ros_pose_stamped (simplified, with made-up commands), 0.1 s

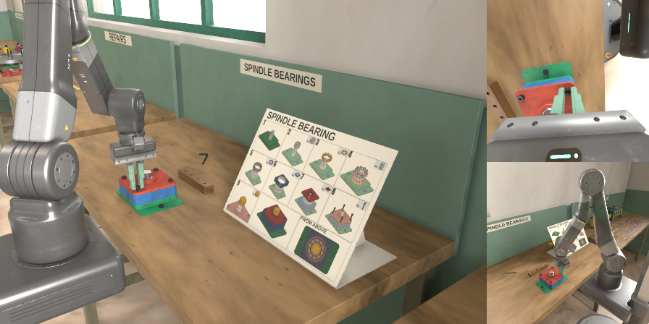R 316 166 75, 0 0 -100, -100 8 0, 12. Base. Camera -71 -929 576, 52 77 -37, 83 -56 -2
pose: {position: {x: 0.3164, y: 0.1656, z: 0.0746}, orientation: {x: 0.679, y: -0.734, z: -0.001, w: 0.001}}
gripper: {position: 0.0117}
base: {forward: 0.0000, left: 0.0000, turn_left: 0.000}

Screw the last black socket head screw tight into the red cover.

pose: {position: {x: 0.3173, y: 0.1649, z: 0.0734}, orientation: {x: 0.601, y: -0.799, z: 0.003, w: 0.002}}
gripper: {position: 0.0267}
base: {forward: 0.0000, left: -0.0002, turn_left: 0.000}
